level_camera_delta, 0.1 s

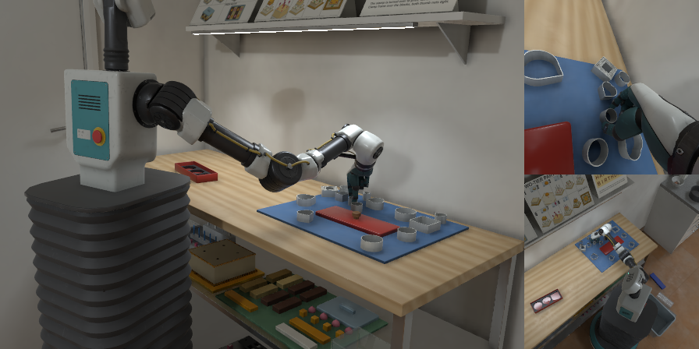R 307 469 1545, 0 100 0, -3 0 100, 15, tips 15 27 124, 15 70 126, 7 43 67, -9 41 60, -21 40 54. Base. Camera 500, 0 25 97, 100 -1 0

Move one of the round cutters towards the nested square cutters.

R500500500500500500504t500496500i500502500m500500500r500500500l500500500 B500500500
